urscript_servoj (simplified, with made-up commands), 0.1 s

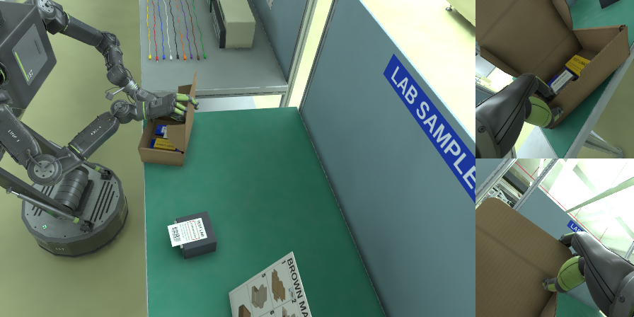R joints 50 32 -56 102 -18 -44 70, 647 -87 262, 80 17 -58, 56 13 82, 61, tips 15 11 125, 24 89 126, 6 84 125, -10 40 66, -21 39 60. L joints 36 34 -62 117 8 -70 55, 467 69 51, 22 -5 -97, -94 27 -22, 0, tips 18 -36 123, 23 -49 125, 6 -45 121, -10 -42 56, -22 -41 51. Torso joints 435. Base. Camera 795 -986 1117, 3 64 -77, 99 6 10
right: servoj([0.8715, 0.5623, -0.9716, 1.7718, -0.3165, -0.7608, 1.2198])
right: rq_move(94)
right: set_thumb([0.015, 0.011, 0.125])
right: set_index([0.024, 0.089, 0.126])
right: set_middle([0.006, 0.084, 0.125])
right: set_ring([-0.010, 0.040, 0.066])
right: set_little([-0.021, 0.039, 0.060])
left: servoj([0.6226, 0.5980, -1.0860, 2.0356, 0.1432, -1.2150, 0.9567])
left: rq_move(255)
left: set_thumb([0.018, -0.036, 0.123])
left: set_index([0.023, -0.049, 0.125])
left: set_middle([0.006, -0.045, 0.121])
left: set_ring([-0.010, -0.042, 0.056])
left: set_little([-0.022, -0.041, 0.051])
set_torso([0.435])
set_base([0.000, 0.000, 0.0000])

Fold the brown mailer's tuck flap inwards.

right: servoj([0.7419, 0.5262, -0.8945, 1.7567, -0.5900, -0.6676, 1.3433])
right: rq_move(115)
right: set_thumb([0.015, 0.016, 0.125])
right: set_index([0.023, 0.084, 0.126])
right: set_middle([0.006, 0.083, 0.125])
right: set_ring([-0.010, 0.040, 0.065])
right: set_little([-0.021, 0.039, 0.059])
left: servoj([0.6056, 0.5909, -1.1008, 2.0000, 0.1282, -1.1935, 0.9609])
left: set_thumb([0.021, -0.074, 0.102])
left: set_index([0.017, -0.027, 0.113])
left: set_middle([0.004, -0.031, 0.112])
left: set_ring([-0.010, -0.042, 0.057])
left: set_little([-0.021, -0.041, 0.051])
set_base([0.000, 0.000, -0.0001])
